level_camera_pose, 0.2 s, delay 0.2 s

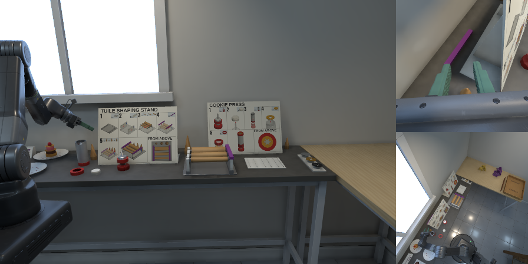R -596 319 1337, 70 61 37, 53 -9 -85, 35. Base. Camera 496, -1 26 97, 100 2 0
R351580584570561537553491415035 B500500500

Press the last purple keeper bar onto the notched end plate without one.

R364593596577561521531494405035
